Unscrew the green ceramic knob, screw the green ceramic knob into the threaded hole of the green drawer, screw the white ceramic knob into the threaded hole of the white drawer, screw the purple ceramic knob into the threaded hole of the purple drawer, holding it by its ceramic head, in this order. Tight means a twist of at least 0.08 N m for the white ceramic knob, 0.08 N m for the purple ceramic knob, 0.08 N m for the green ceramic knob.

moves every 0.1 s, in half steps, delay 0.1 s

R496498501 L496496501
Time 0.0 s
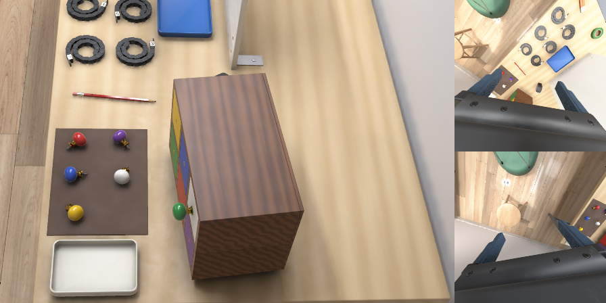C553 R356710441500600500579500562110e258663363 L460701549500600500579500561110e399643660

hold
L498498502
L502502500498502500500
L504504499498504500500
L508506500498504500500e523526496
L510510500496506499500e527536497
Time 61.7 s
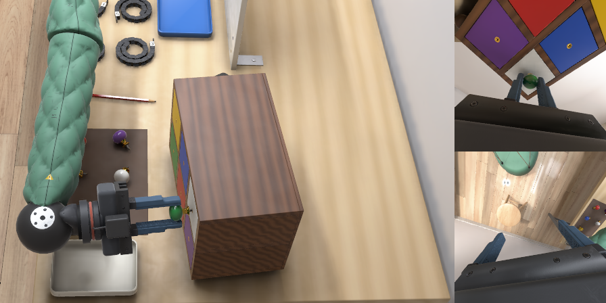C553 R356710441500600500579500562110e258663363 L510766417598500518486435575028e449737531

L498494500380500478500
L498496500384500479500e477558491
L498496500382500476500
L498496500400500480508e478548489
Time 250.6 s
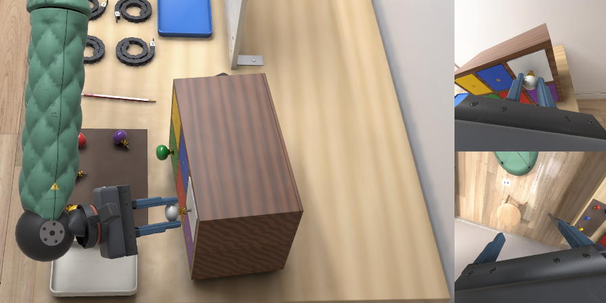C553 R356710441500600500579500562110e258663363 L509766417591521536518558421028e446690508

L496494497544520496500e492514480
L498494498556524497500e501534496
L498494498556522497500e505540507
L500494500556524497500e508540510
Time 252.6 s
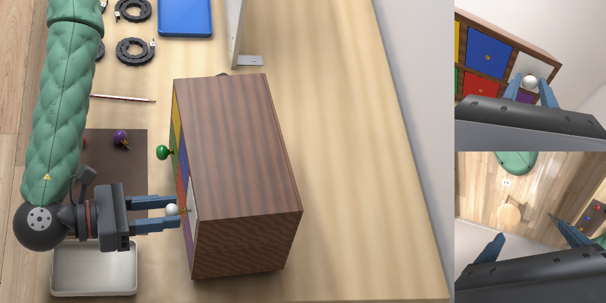C553 R356710441500600500579500562110e258663363 L509766417598500518516458411036e451723528

L494496501384500479500
L494498501384500479500e485562501
L496498501382500476500
L496496499384500477500
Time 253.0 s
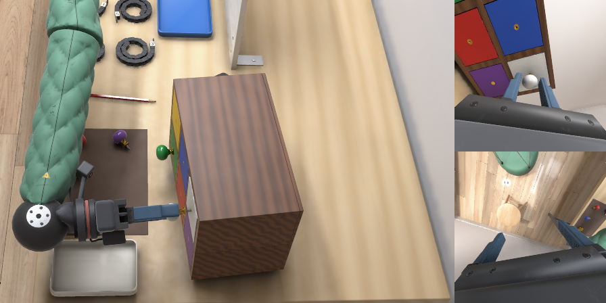C553 R356710441500600500579500562110e258663363 L508766417598500518505403474036e450735531

L496498499382500478500e480558496
L496496499384500479500
L496496499390500478500
L496498499410500482500
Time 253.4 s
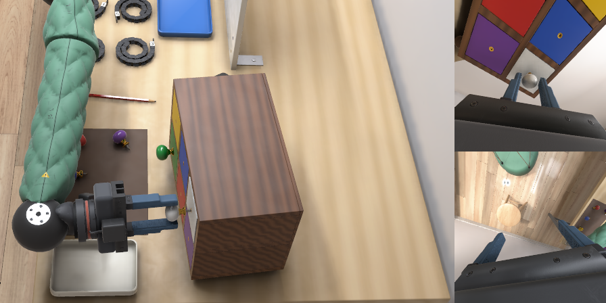C553 R356710441500600500579500562110e258663363 L508766417598500518490418556036e446747533

L496496499443500489489e486526489
L496494501488500498500
L498494502532500504500
L498494500575500513500
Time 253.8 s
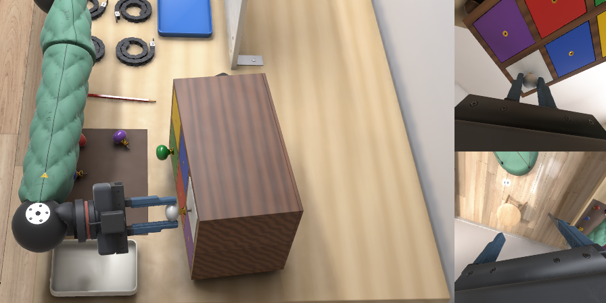C553 R356710441500600500579500562110e258663363 L508766417598500518488426567028e446748533

L498494500604500519500e510456480
L498496500618500522500
L498496500618500520500e509448475
L498496500616502519500
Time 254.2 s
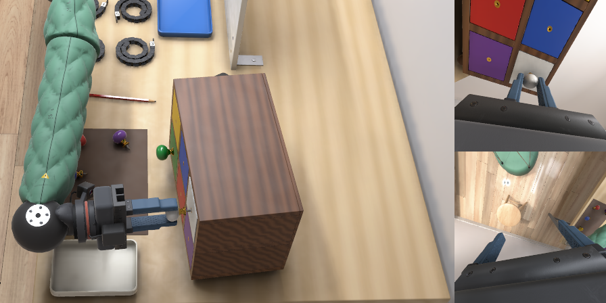C553 R356710441500600500579500562110e258663363 L508766417598500518501400493028e449737531

L498496500618502522500
L498496500618500522500e504448472
L498496500616500519500
L498496500618500520500
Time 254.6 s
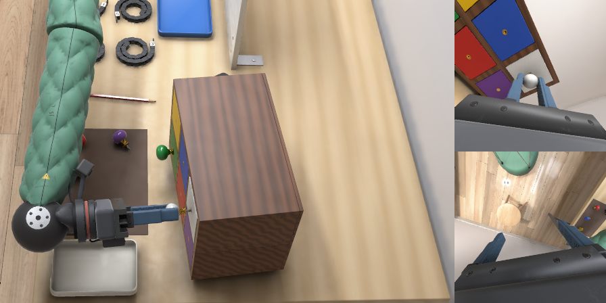C553 R356710441500600500579500562110e258663363 L508766417598500518515442420028e451725528

L498496500616502521500e498452467
L500496500618502522500
L500496502618500522500
L500496502618500522500e492450460
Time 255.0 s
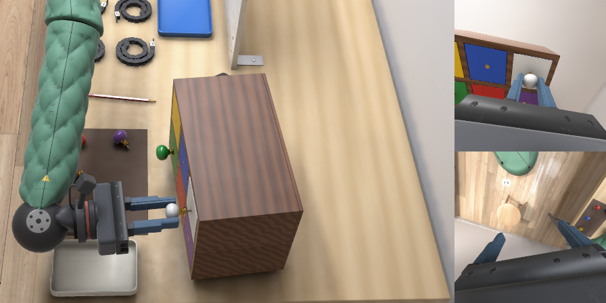C553 R356710441500600500579500562110e258663363 L508766417598500518517526405028e451714524

L500496502618500522500
L500494500618500522500
L500494500618500522500
Re502508498 L498494500620500522500e482454449
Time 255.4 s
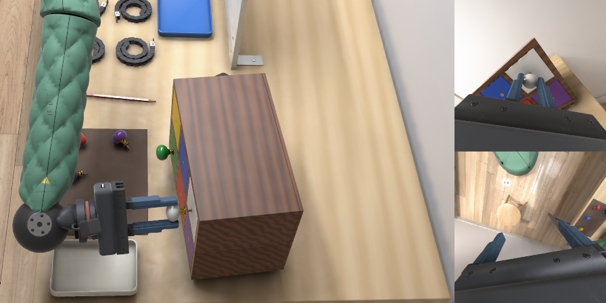C553 R356710441500600500579500562110e259663363 L509766417598501518507591458028e450702518

L498494502613502518500
L498494502567502511500
L500494502526500503500
hold
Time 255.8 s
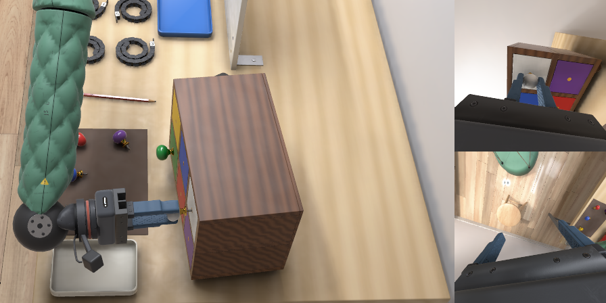C553 R356710441500600500579500562110e259662363 L509766417598500517498599511028e448694514

hold
L498496500451500490510
L498496500404500483508e506556509
L500496502382500478500
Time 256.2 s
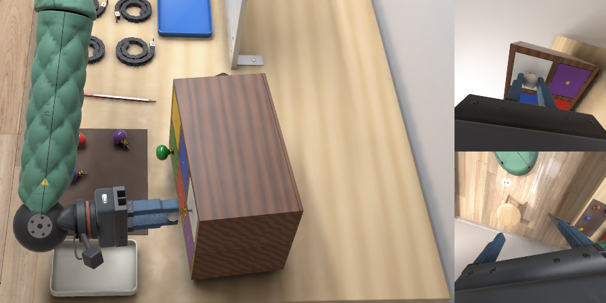C553 R356710441500600500579500562110e258663363 L509766417598500517504597478034e450698517

L498496502380500478500
L498496502380500478500
L496496499380500478500e498568508
L498496502382500478500
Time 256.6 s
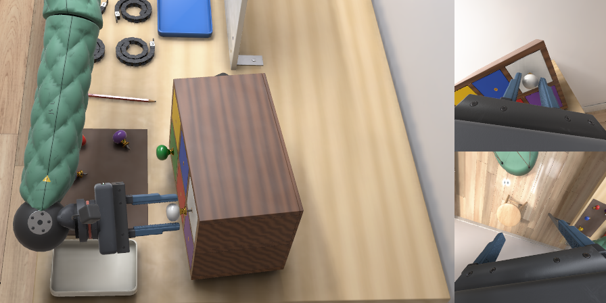C553 R356710441500600500579500562110e258663363 L509766417598501518516544411036e451711523

L496494499382500476500
L496498501384500477500e493566507
L496496501384500479500
L496496501384500479500
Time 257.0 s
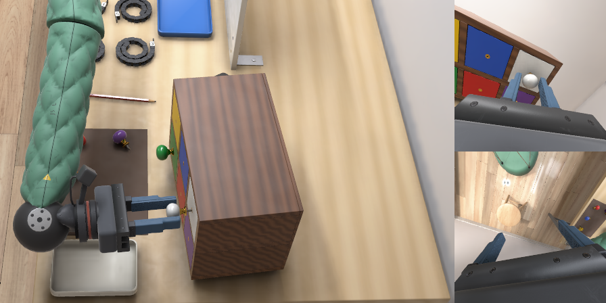C553 R356710441500600500579500562110e258663363 L509766417598501517516458411036e451723528

L498496502384500479500e487564502
L498496500384500477500
L496496499382500476500e483560495
L496498501382500478500
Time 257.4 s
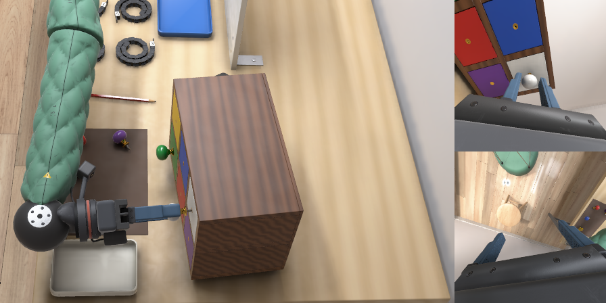C553 R356710441500600500579500562110e258663363 L509766417598500518505404474036e450735531

L496494501382500478500
L496496501386500479500e479560492
L496496499388500480500
L496496499410500482500
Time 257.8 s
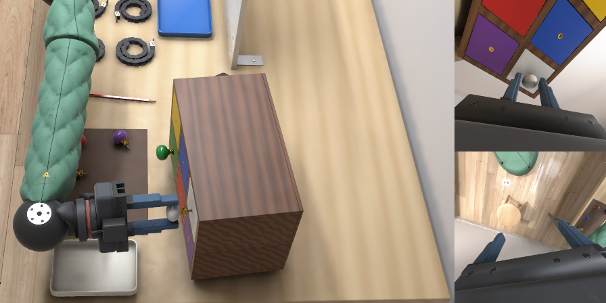C553 R356710441500600500579500562110e258663363 L509766417598501518490418557036e446746533

L496498501445500489489
L498496502489500496500e495504485
L498494502532500504500
L498494500575500513500
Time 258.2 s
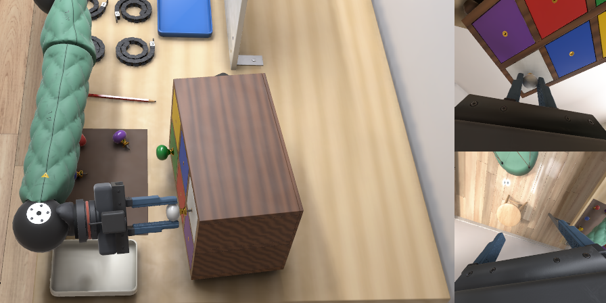C553 R356710441500600500579500562110e258663363 L509766417598500518488426567029e446748533

L498494500604500519500e509458477
L498494500616500519500
L498494500616500519500e509448473
L498494500616500519500
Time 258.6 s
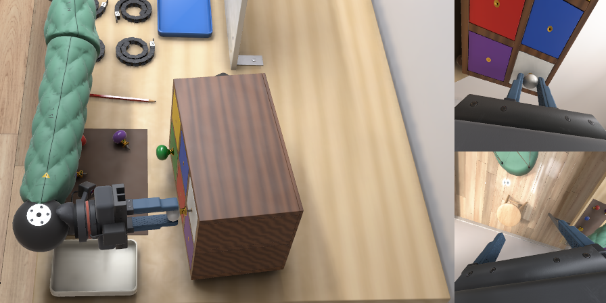C553 R356710441500600500579500562110e258663363 L509766417598500518501400492029e449737532

L498494500616500521500
L498494500618500522500e504448472
L498496500618502520500
L498496500618502520500
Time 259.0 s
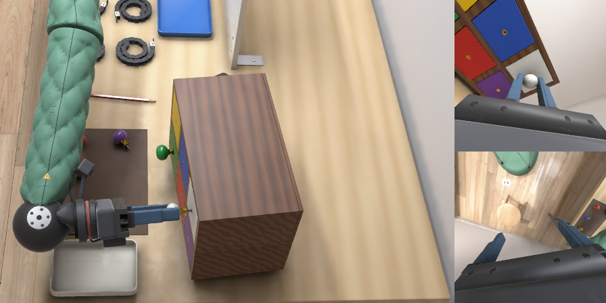C553 R356710441500600500579500562110e258663363 L509766417598500518515442420029e451725529

L498496500618502520500e498448467
L498496500616500521500
L498496500616500521500
L498496502616500521500
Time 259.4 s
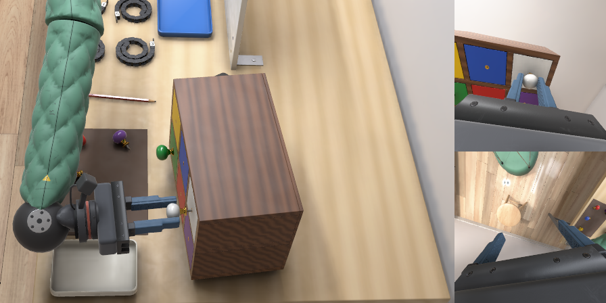C553 R356710441500600500579500562110e258663363 L509766417598500518517525405029e452714524

L498496502618502520500e490452457
L498496502618502522500
L498496502620500522500
L498496502616498519500
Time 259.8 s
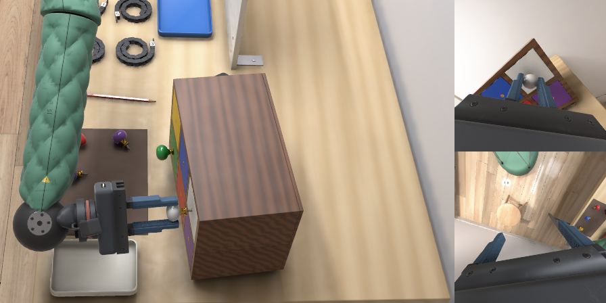C553 R356710441500600500579500562110e258663363 L509766417599500517507591459029e450701518

L498494502601500516510e481464451
L498494502520500504507
L498494500433500489500
L498498502392500480500
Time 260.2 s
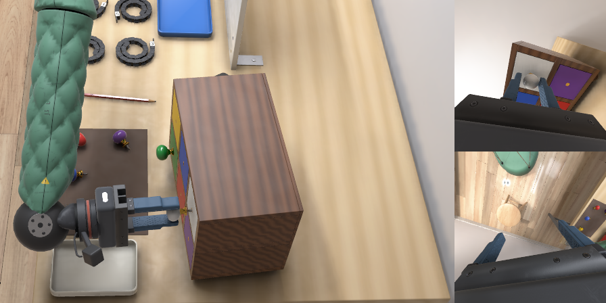C553 R356710441500600500579500562110e259663363 L509766417598501517504597477036e450699517

L498496502382500478500e504566513
L498494502380500478500
L496494499382500478500
L496498501384500477500
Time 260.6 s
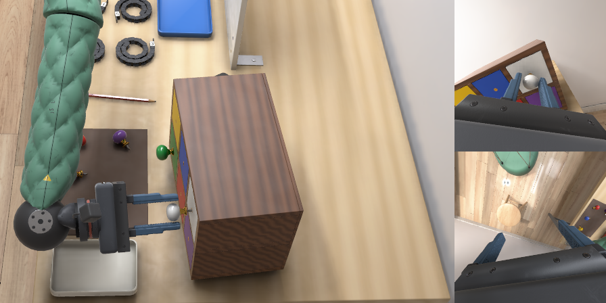C553 R356710441500600500579500562110e258663363 L509766417598501517515544412036e452711523

L496496499382500476500e493568503
L498496502384500479500
L498496502384500479500
L496498501382500478500e489566504
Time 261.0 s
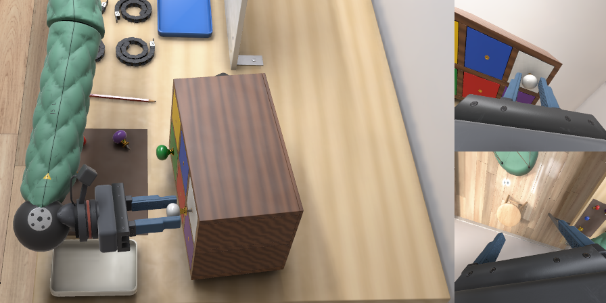C553 R356710441500600500579500562110e258662363 L509766417598501517516458411036e451723528

L496496499384500479500
L496496499384500479500e486558499
L498498502382500478500
L498496502382500476500
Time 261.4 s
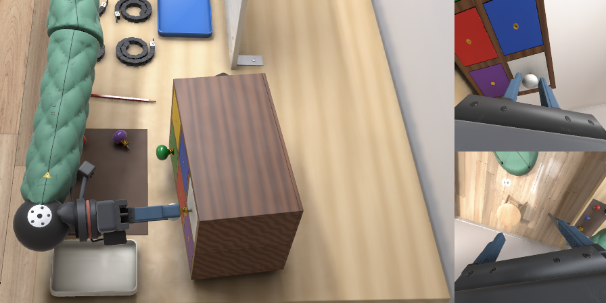C553 R356710441500600500579500562110e258663363 L509766417599501517505404474036e450734531

L496498501382498478500e479562494
L496496499382500478500
L496494499388500480500
L496498501414500483500e481544492
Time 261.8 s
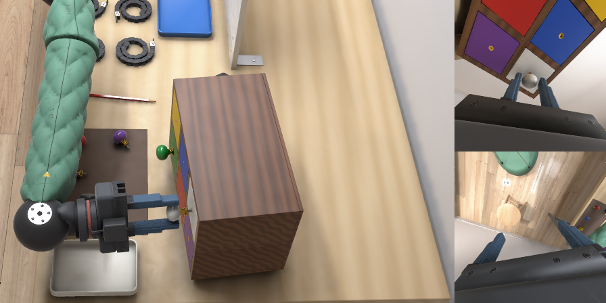C553 R356710441500600500579500562110e258663363 L509766417598501518490418556036e446747533

L496496501443500489490
L496494501489500496500
L496494499534500505500
L498494500575500513500
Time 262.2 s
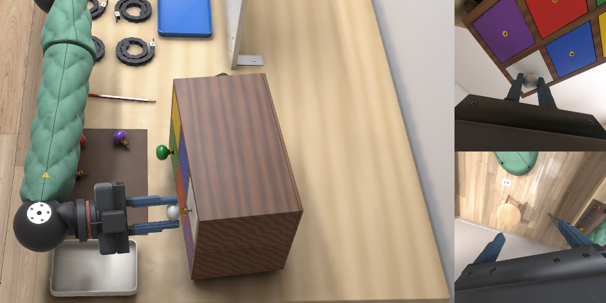C553 R356710441500600500579500562110e258663363 L509766417598500518488426567029e446748534

L498494500604500519500e511454478
L498494500616500519500
L498494500620500520500
L498494500618500520500e508448471
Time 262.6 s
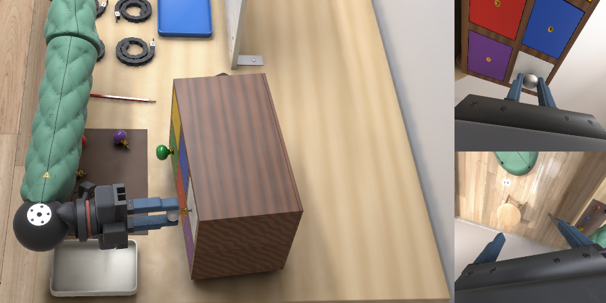C553 R356710441500600500579500562110e258663363 L509766417598500518502400492029e449738532

L498494500616500519500
L498494500618502520500
L498496500618502522500e502450468
L498496500618500520500
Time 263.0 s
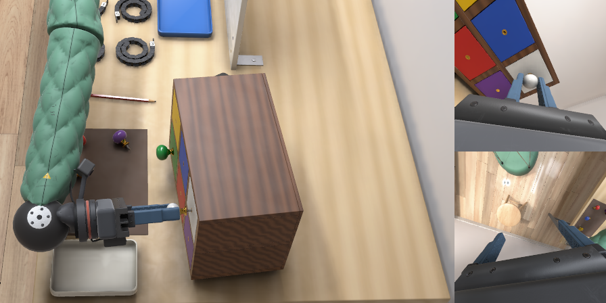C553 R356710441500600500579500562110e258663363 L509766417598501517514442420029e451725529

L498496500618500520500
L498496500616500521500e495452462
L498496500618500522500
L498496502620502522500
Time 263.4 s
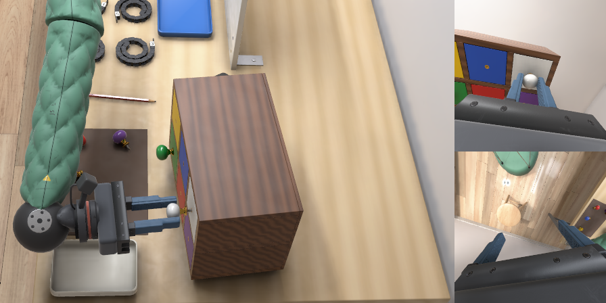C553 R356710441500600500579500562110e258663363 L509766417598500518517525405029e451714524

L498496502620502522500e490450457
L498496502616500519500
L498496502618500520500
L498496502616500521500
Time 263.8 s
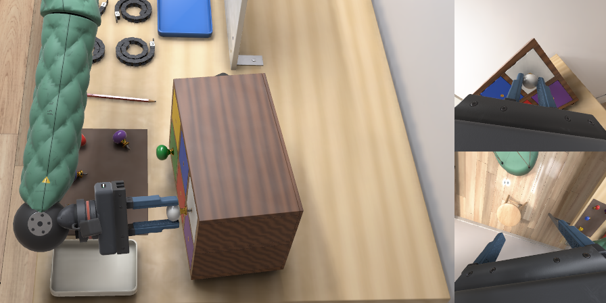C553 R356710441500600500579500562110e258662363 L509766417598500517507591459029e450701518

L498494502610500520500
L500494502571500512500e484478458
L498494502528500504500
hold
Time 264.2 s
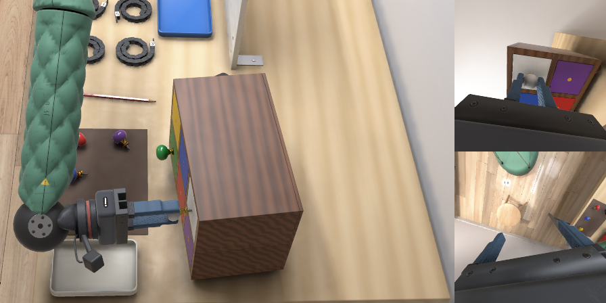C553 R356710441500600500579500562110e259662363 L509766417598500517498599511029e448694514

hold
L500494502451500490507
L498494502402500482500
L500494502380500478500
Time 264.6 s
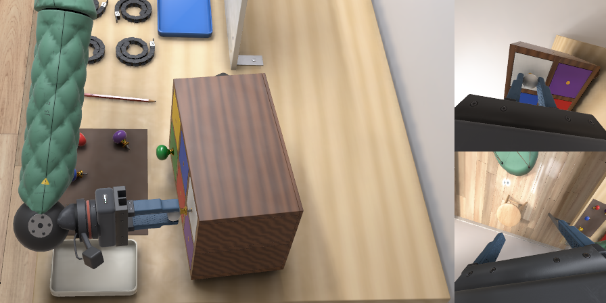C553 R356710441500600500579500562110e258662363 L509766417599501517504597477036e450698517

L498496502382500478500e504570513
L498498502382500478500
L496496499384500479500
L498496500384500479500e496566507
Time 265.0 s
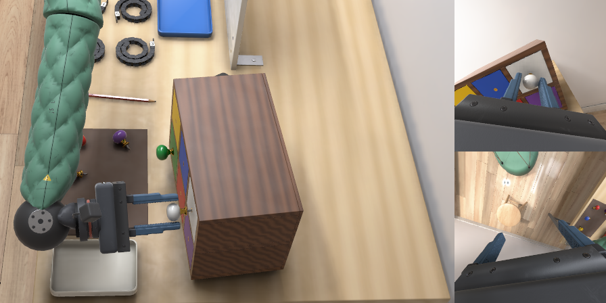C553 R356710441500600500579500562110e258662363 L509766417599501517515543411036e452711524

L496496499384500479500
L496496501384500479500
L496498501382500478500e491566504
L498496502384500477500
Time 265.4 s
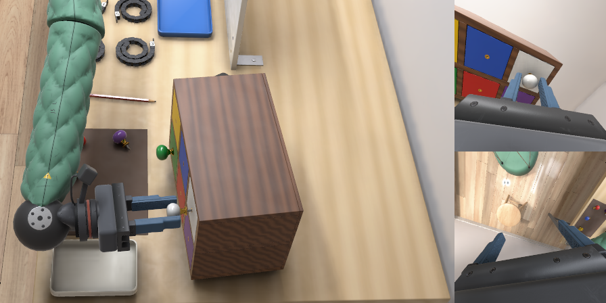C553 R356710441500600500579500562110e258663363 L509766417599501517516459410036e451723528

L496496501382500478500
L496496501382500478500e485560501
L498496502384500479500
L498496500386500479500
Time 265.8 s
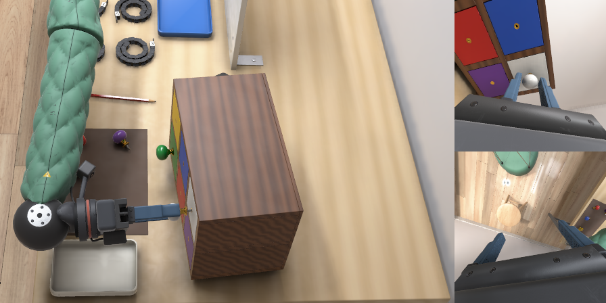C553 R356710441500600500579500562110e258663363 L509766417599500517506407464036e450732531

L496498501382500478500e481560494
L496496501382500478500
L496494499386500479500
L496496499411500484500
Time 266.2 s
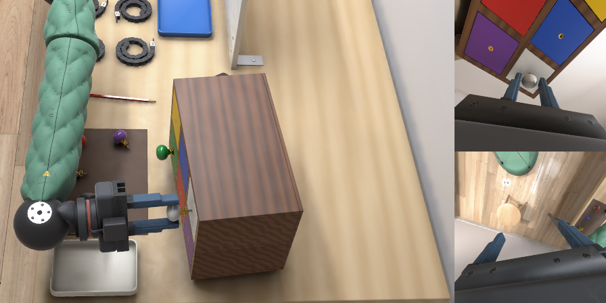C553 R356710441500600500579500562110e258663363 L509766417599500517490418557036e446747534

L496496499443500489490
L496496501489500496500e493508484
L496496501534500505500
L498494502575500513500e508466481
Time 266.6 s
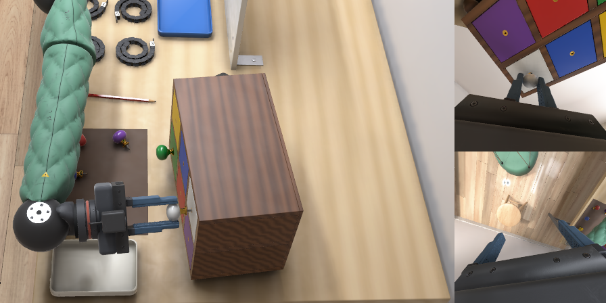C553 R356710441500600500579500562110e258663363 L509766417599500517488430571029e445750534

L498494502602500518500
L498494502616500519500e511450476
L498494502618500520500
L498494502616500519500e507450473
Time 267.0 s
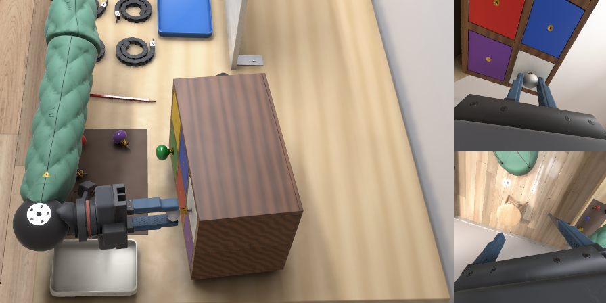C553 R356710441500600500579500562110e258663363 L509766417599501517502400493029e449737532

L498494502616500519500
L498494502619500518500
L498494502619500518500e501450465
L498494502618500520500
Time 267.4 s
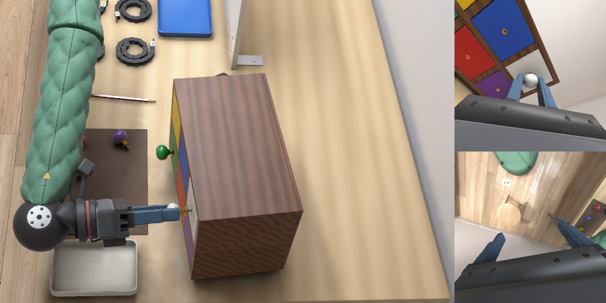C553 R356710441500600500579500562110e258663363 L509766417599500517514442420029e451726529

L498494502618500520500
L498494502618502520500e497452463
L500494502618500520500
L500494502615500519500
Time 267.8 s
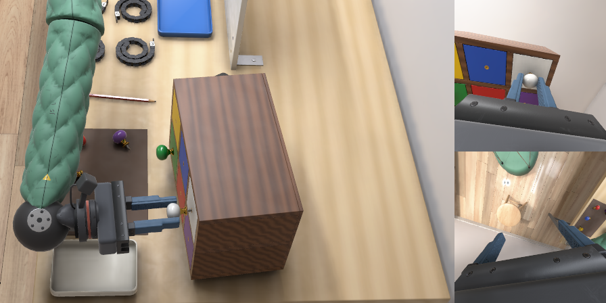C553 R356710441500600500579500562110e258663363 L509766417599500517516515403029e452716526

L500494502618500520500e490452459
L498494502616500521500
L498494502618500520500
Re501510496 L498494502616500519500e482456447
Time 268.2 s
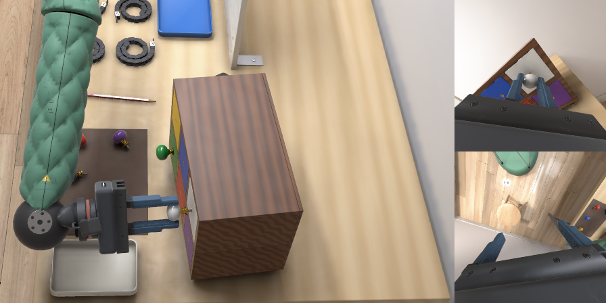C553 R356710441500600500579500562110e258663363 L509766417599501516506591458029e451701519

L500494502603500516510
L498494500520498502507
L498494500433498487500
L498498502390500480500
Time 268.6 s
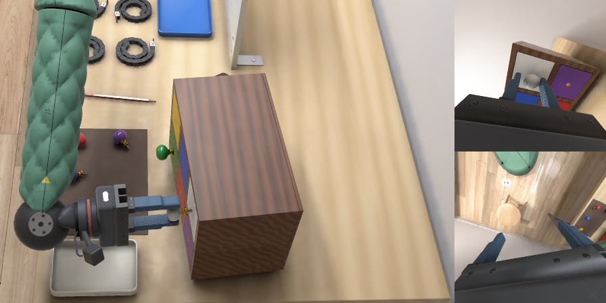C553 R356710441500600500579500562110e259662363 L509765417598500517504597477036e450699517

L500498502382500478500e504568513
L496496501382500478500
L494494499384500479500
L496496501382500478500
